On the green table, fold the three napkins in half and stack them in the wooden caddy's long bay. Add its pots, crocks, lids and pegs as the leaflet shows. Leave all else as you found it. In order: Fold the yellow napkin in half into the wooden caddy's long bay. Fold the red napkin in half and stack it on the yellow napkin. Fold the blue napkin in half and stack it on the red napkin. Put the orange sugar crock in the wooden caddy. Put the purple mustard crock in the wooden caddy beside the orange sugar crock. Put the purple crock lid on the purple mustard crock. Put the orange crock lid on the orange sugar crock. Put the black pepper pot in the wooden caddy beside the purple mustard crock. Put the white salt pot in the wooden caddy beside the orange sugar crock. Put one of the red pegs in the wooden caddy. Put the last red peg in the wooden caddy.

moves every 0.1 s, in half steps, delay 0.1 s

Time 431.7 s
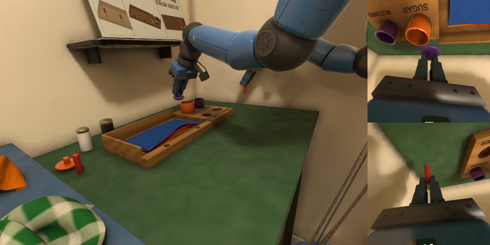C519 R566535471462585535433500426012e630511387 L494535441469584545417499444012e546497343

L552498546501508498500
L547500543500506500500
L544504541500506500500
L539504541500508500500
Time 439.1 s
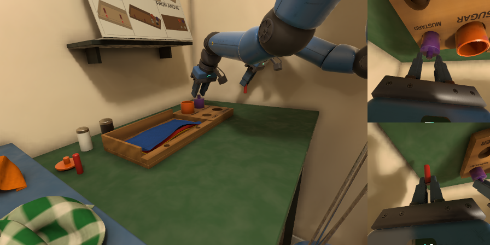C519 R566535471461585535433500426012e630511387 L513540458474584548412500453031e551491353

L500470475
L490472465
L481478452
L469484441498496499500
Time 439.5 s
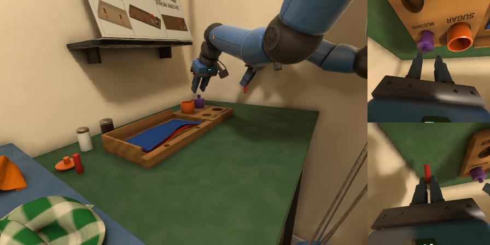C519 R566535471461585535433500426012e630511387 L512534450474584548412500453031e551496346

L459490431498492499500
L452494422497486498500
L444496416495482497500
L438496410495480497500
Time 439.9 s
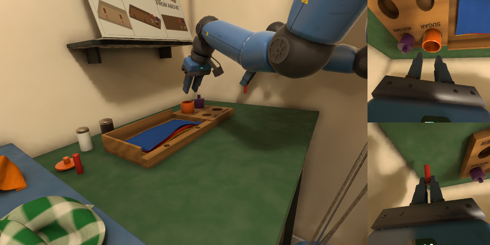C519 R566535471461585535433500426012e630511387 L503532435472585544416500446031e550500338

L436498406495480497500
L436500411495482497500
L437500416496484495500
L437502416496486495500
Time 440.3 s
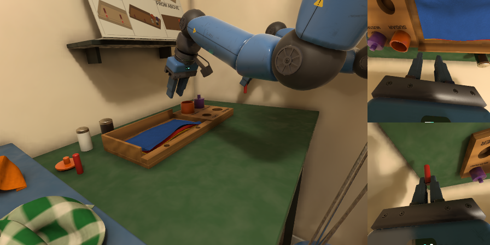C519 R566535471461585535433500426012e630511387 L489532415469587537424500435031e548503329

L434502417495486497500
L434502417495486497500
L433502416497486498500
L432504418498488496500
